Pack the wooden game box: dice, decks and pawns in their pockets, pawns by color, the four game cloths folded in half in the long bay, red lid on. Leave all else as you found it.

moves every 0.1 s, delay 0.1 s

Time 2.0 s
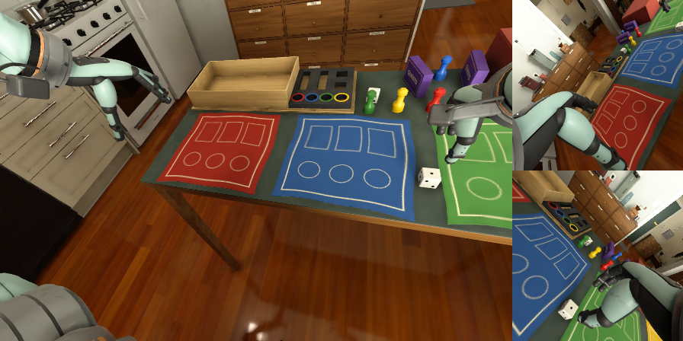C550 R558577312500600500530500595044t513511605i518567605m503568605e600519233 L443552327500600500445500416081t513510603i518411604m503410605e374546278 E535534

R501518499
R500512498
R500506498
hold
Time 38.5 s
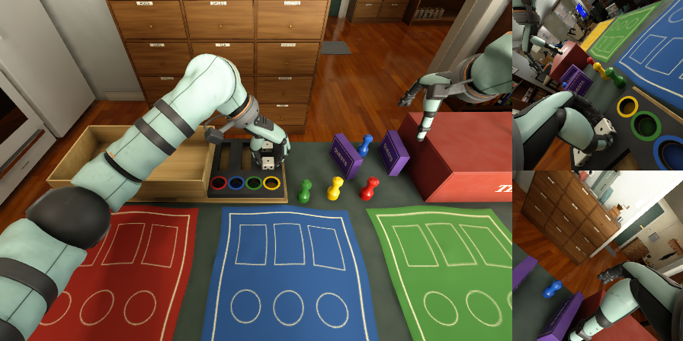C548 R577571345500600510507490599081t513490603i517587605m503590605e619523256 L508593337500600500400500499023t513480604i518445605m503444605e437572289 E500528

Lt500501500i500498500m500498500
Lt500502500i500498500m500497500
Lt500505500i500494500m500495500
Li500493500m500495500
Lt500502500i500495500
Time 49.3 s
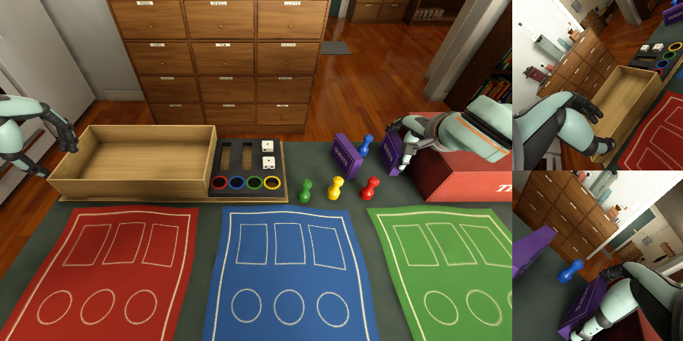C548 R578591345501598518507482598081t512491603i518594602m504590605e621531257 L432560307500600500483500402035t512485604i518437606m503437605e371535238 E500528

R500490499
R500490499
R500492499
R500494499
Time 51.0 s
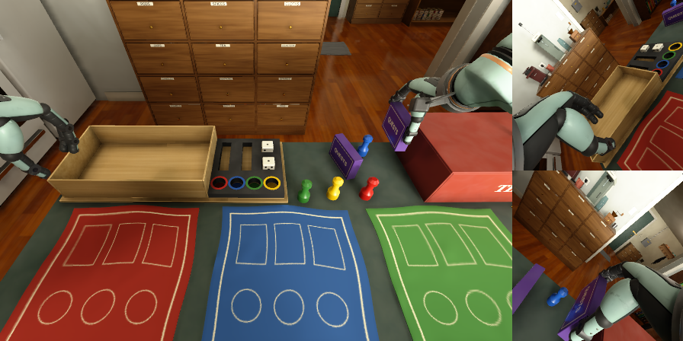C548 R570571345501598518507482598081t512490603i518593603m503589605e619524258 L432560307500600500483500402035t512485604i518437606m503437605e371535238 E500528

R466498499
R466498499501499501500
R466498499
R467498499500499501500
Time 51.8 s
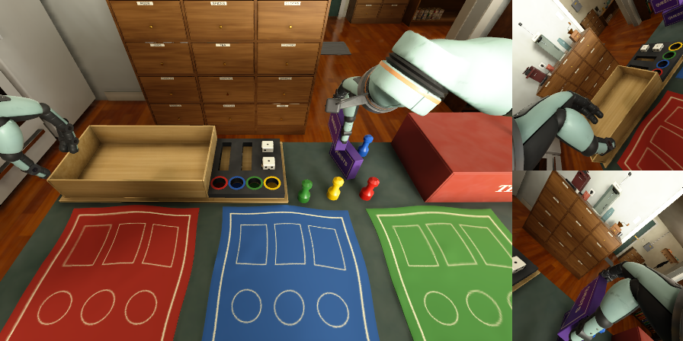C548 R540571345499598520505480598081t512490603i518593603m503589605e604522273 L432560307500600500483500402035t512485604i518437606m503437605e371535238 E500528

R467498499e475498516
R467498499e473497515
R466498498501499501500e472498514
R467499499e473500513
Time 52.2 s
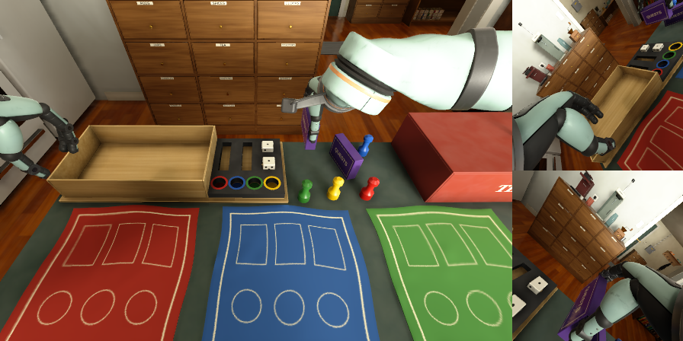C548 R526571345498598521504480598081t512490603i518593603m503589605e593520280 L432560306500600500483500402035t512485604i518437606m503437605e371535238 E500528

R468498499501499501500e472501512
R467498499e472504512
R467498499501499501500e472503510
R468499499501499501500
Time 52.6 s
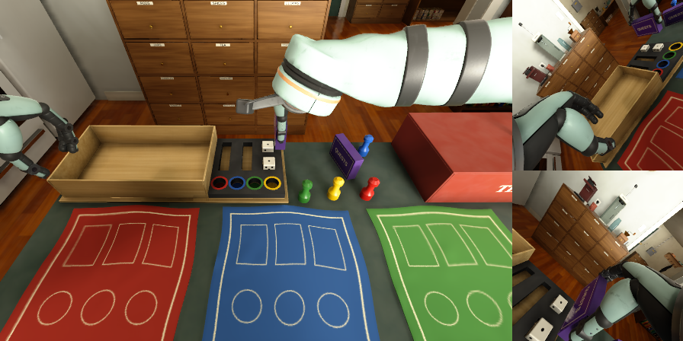C548 R511570345497598521502479598081t512490603i518593603m503589605e581520285 L432559306500600500483500402035t512485604i518437606m503437605e371535238 E500528

R467497499501499501500
R467499498501499501500
R467499499501498501500
R469501499501498501500
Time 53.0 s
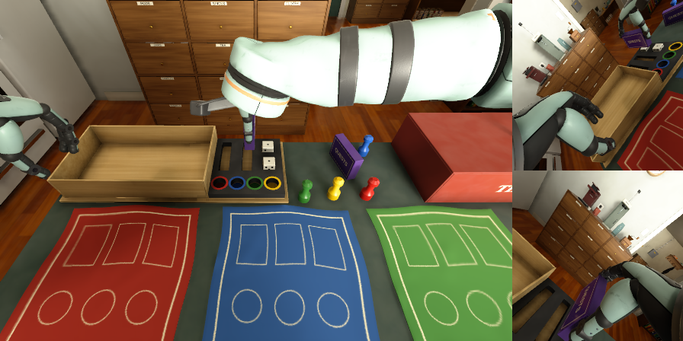C548 R496571345495597522501478598081t512490603i518593603m503589605e568520288 L432560307500600500483500402035t512485604i518437606m503437605e371535238 E500528

R475510499
R481519499
R490523499
R498522498t501514503i499488504m500493501
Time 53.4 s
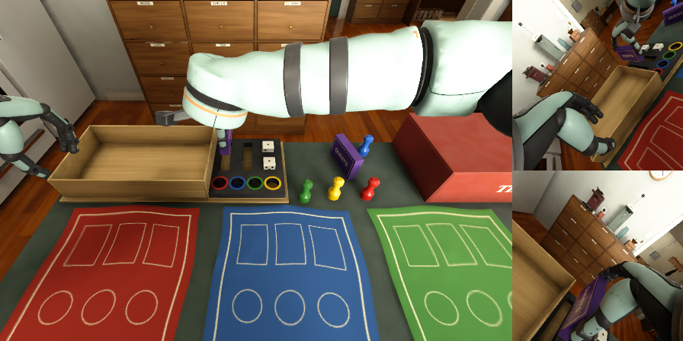C548 R484576345495597523500477597081t512490603i518593603m503589605e557524290 L432560307500600500483500402035t512485604i518437606m503437605e372535238 E500528

R501516498
R501509499
R501504499500500501500
hold
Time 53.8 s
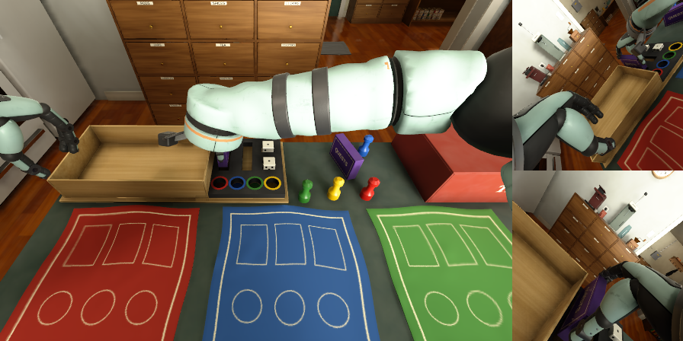C548 R483584345494597523500477597081t512490603i517593603m503589606e556528291 L432560306500600500483500402035t512485604i518437606m503437605e371535238 E500528

hold
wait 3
R502497499
hold
hold
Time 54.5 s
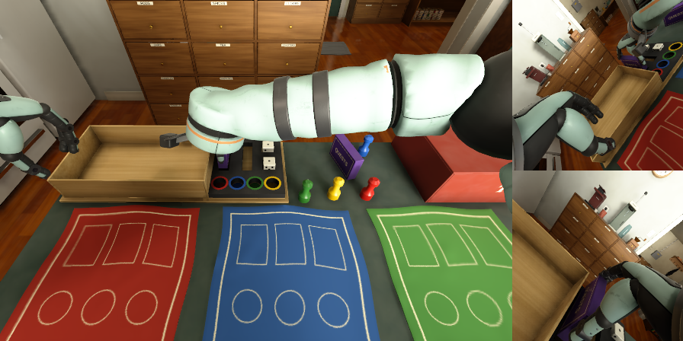C548 R483584345494597523500477597081t512490603i517593603m503589606e556528291 L432560306500600500483500402035t512485604i518437606m503437605e372535238 E500528

hold
R501499498501500499500
R501499497502500499500
R501499497502500499500
R501499497502500499500e496497499
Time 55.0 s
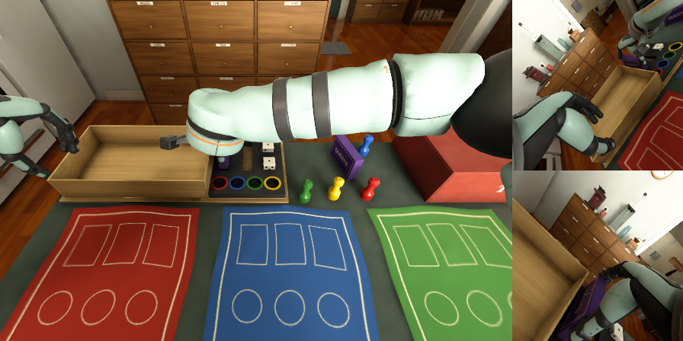C548 R483585345494597524500476597081t512490603i517592603m503589606e556528291 L432560306500600500483500402035t512485604i518437606m503437605e372535238 E500528

R500499497502500500500e494496499
R500500498e496500500
R501501499
R502503499
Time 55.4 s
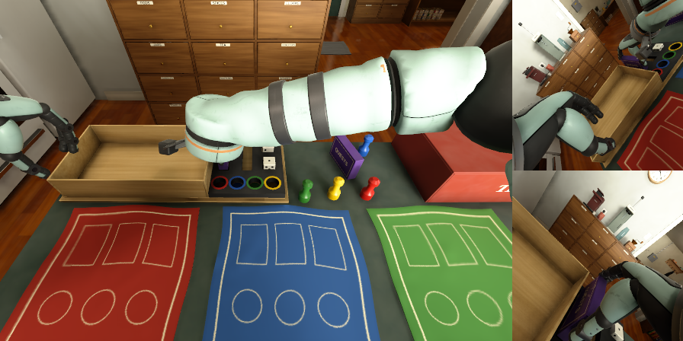C548 R483585344495596526500474596081t512490603i517592603m503589606e555526290 L432560306500600500483500402035t512485604i518437606m503437605e372535238 E500528

R501503499
R501503499e496501500
R501503499e496498499
R501503498e495500500
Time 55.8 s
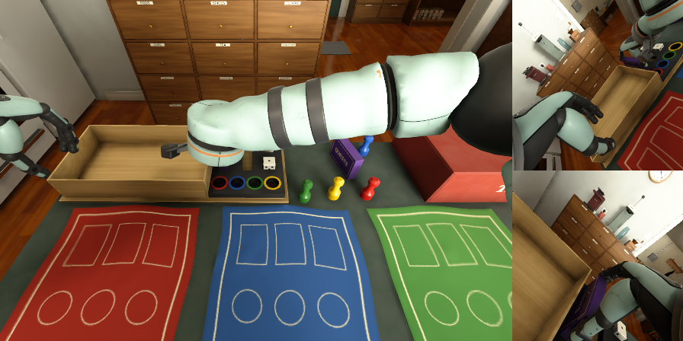C548 R483587345495596526500474597081t512490603i517592603m503589606e554527290 L432560306500600500483500402035t512485604i518437606m503437605e371535238 E500528

R501503499e496501500
R501502499e497504501
R501502499t500515503i500489503
hold
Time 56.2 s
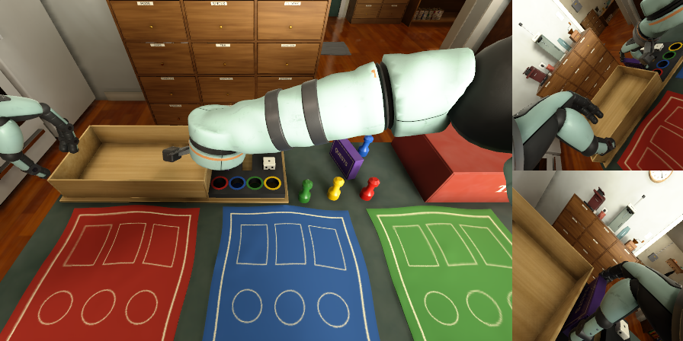C548 R483589345495596526500474596081t512490603i517592603m503589606e553526290 L432560307500600500483500402035t512485604i518437606m503437605e371535238 E500528

R501498499
hold
hold
hold
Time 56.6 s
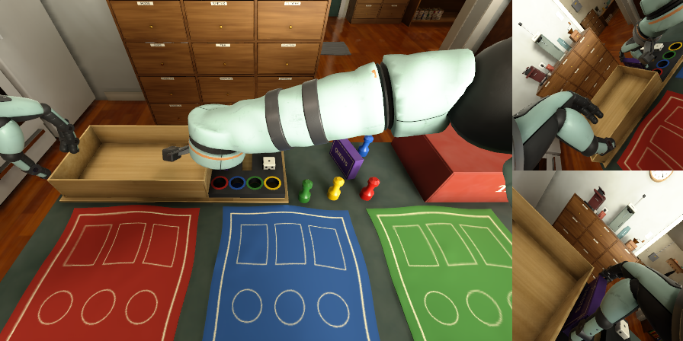C548 R483589345495596526500474597081t512490603i517592603m503589606e553526290 L432560307500600500483500402035t512485604i518437606m503437605e372535238 E500528

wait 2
Rt500508502i500494502m500495501
Rt500501500i500499500m500499500
Rt500499500i500501500m500501500
Rt500499500i500501499m500502499
Rt500499500i500502499m500502499
Rt500499500i500503498m500502498
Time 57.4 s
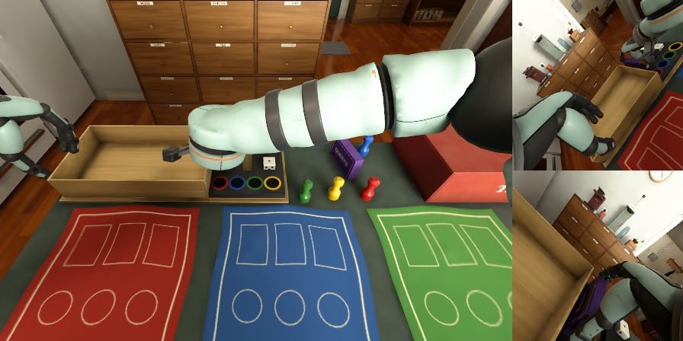C548 R483589344495596526500474597081t512488603i518595602m503591605e553526290 L432560307500600500483500402035t512485604i518437606m503437605e372535238 E500528

Rt500494497i500508494m500507495
Rt498489493i500513490m500509493
Rt499492495i500509492m500506496
Rt501497497i500501498m500501499
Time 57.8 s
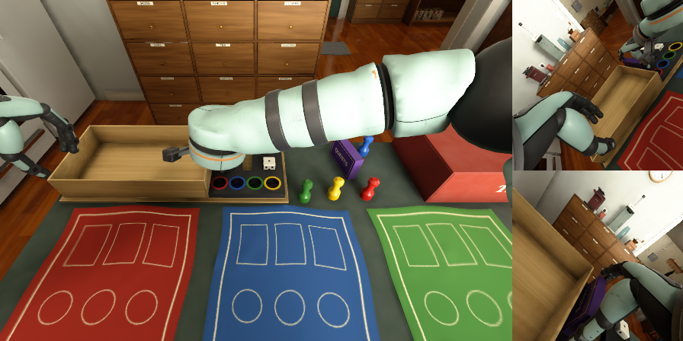C548 R483589344495596526500474596081t512482600i517600598m503598601e553526290 L432560307500600500483500402035t512485604i518437606m503437605e372535238 E500528

Rt502501500i500496503m500499501
Rt501502501i500494505
Rt501501501
hold
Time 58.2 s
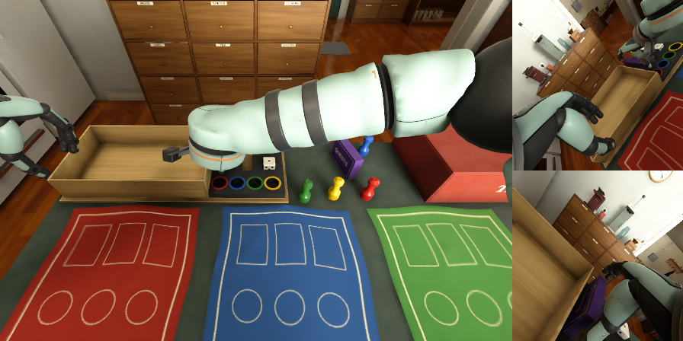C548 R483589344495596526500474596081t513479597i517601597m503599600e553526290 L432560307500600500483500402035t512485604i518437606m503437605e372535238 E500528

hold
R501495499t500499499i500501499m500501499
R501490499
R501482499
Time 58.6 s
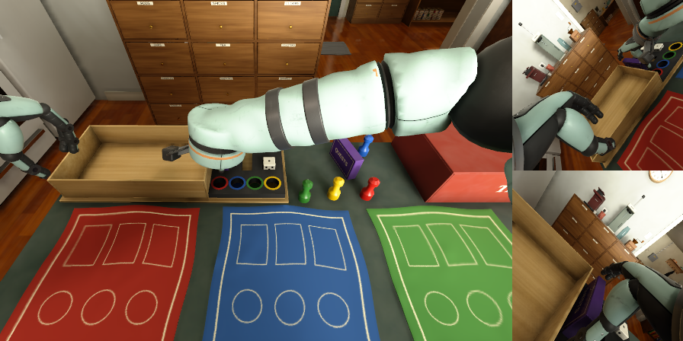C548 R483588344495596526500474596081t513479598i518599599m503599599e553526290 L432560306500600500483500402035t512485604i518437606m503437605e372535238 E500528

R501475499m500501500
R506471498
R513470498
R524480499498498499500
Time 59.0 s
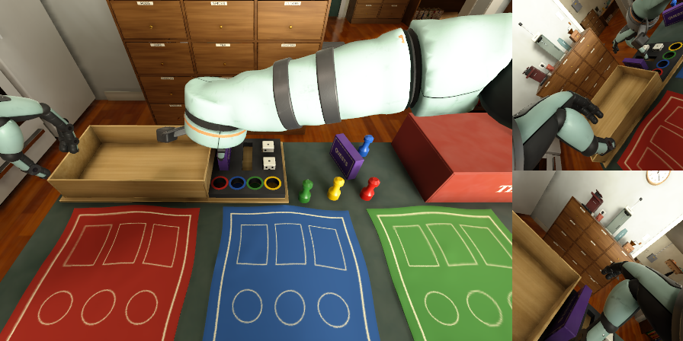C548 R485577344495596526500474596081t513479597i518600598m503600599e555520288 L432560306500600500483500402035t512485604i518437606m503437605e372535238 E500528

R532491499496496498500
R536497499496496499500
R536499498497496499500
R536499498497496499500
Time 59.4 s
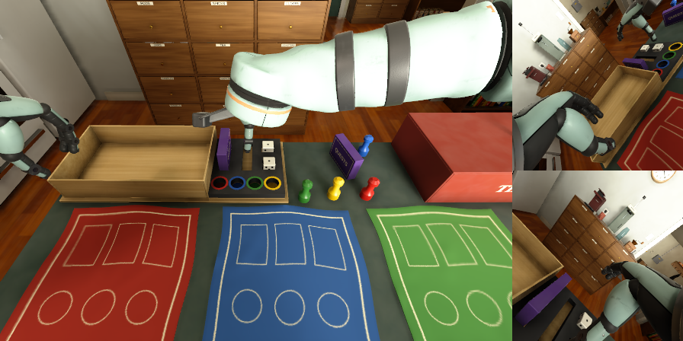C548 R498574344495598522494478597081t513479597i518600598m503600599e568516286 L432560307500600500483500402035t512485604i518437606m503437605e371535238 E500528

R536499498496497499500
R536499498496497498500
R536499498497497498500
R536499499497497499500
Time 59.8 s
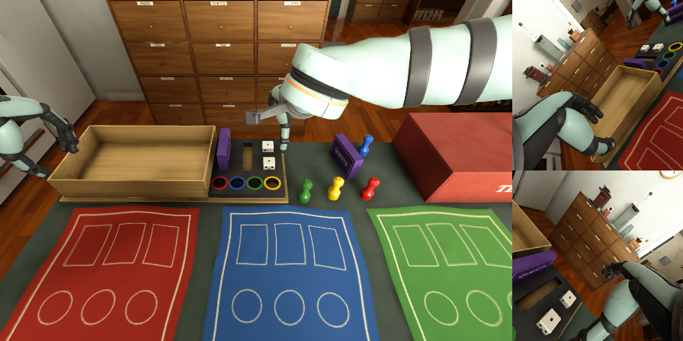C548 R514574344496599517488483598081t513479597i518600598m503600599e583516283 L432560307501600500483500402035t512485604i518437606m503437605e371535238 E500528

R535499499497497499500
R535499498497496499500
R536499498497496499500
R536499498497497499500
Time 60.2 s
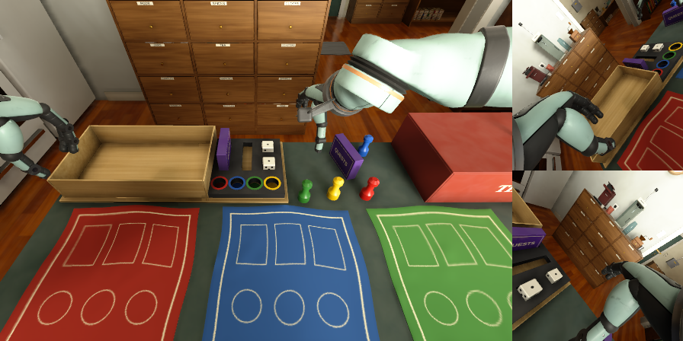C548 R529574343497599512483487598081t513479597i518600598m503600599e596517277 L432560307501600500483500402035t512485604i518437606m503437605e371535238 E500528

R535499498496497498500
R535500499496496498500
R533503499496496499500
R526514498
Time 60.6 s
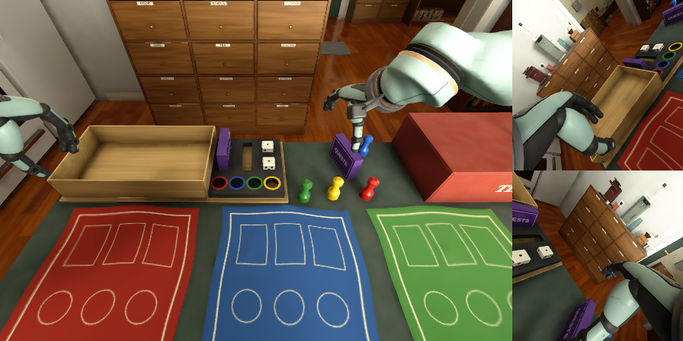C548 R544575343498600507477493597081t513479597i518600598m503600599e606519270 L432560307500600500483500402035t512485604i518437606m503437605e371535238 E500528

R517524499
R508527499
R502524499
R500517499
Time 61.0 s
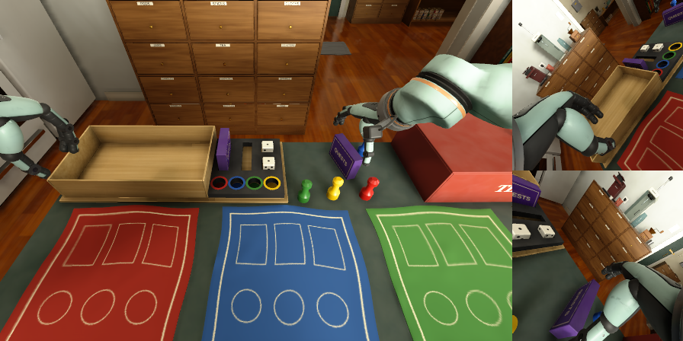C548 R550585343499600505476495597081t513479597i518600598m503600599e610523268 L432560307500600500483500402035t512485604i518437606m503437605e371535238 E500528

R500510499
hold
R500500499
hold
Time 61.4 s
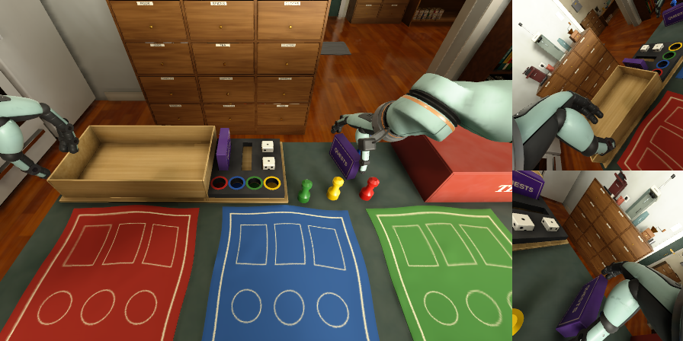C548 R550590343499600505476495597081t513479597i518600598m503600599e610526269 L432560307500600500483500402035t512485604i518437606m503437605e371535238 E500528

hold
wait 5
R499500498t500504503i500495503m500495503
R499501498
Rt500504502i500495503m500495503
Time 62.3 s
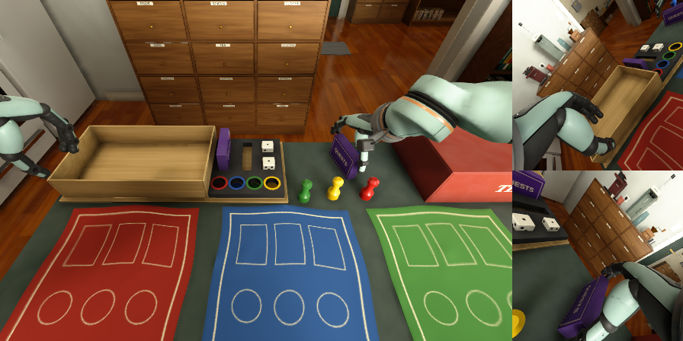C548 R550590343499600505476495597081t513480598i518597599m503598601e610526270 L432560307500600500483500402035t512485604i518437606m503437605e371535238 E500528

Rt500503501i500496503m500495503
R500499499i500496503m500495503
Rt500501501i500494503m500495503
Rt500502501i500498500m500495501
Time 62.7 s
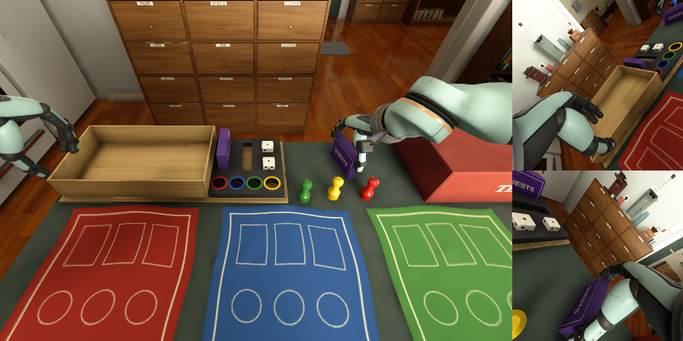C548 R550590343499600505476495597081t513484600i517594602m503592604e610526270 L432560307500600500483500402035t512485604i518437606m503437605e371535238 E500528

Rt500503502m500494501
Rt500505503m500495500
Rt500503502m500499500
Rt500507501i500497501m500498500
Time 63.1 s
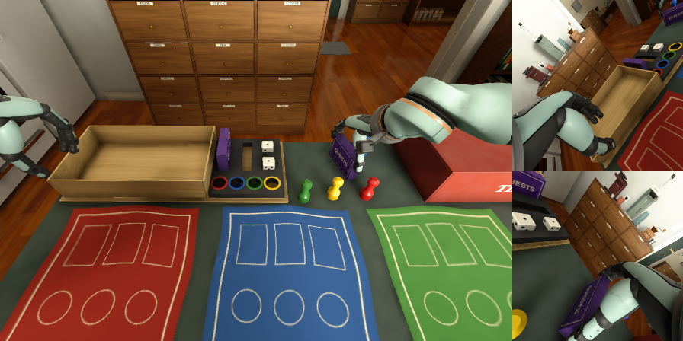C548 R550591342499600505476495597081t513484601i517593602m503588605e610526270 L432560307500600500483500402035t512485604i518437606m503437605e371535238 E500528

Rt500514503i500492503m500494501
Rt500518503i500488503m500491501
Ri500489503m500491501
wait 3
R501496498
R501492498
